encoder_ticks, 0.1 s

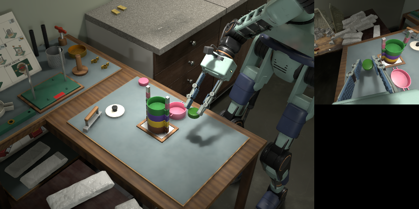R joints -38 71 -43 144 -18 -82 -139, 477 -8 146, 76 14 -64, 18 -98 -1, 38. Torso joints 397. Base. Camera 1164 635 955, -48 -59 -65, -78 63 0
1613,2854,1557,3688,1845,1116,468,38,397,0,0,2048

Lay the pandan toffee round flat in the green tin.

1683,2855,1477,3688,1738,1064,472,36,397,0,0,2048
